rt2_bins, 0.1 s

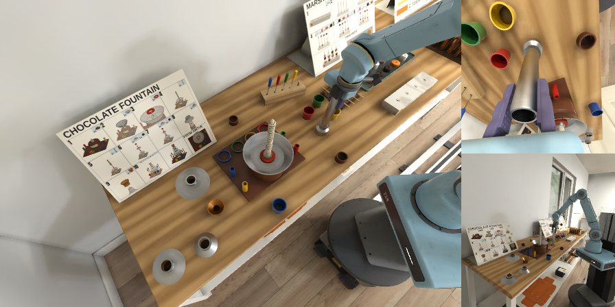R 324 -317 950, -1 0 -100, -39 92 0, 29. Camera 659 190 1555, 4 -50 -87, -100 4 -7

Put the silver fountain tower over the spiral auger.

0 129 129 133 128 128 128 255
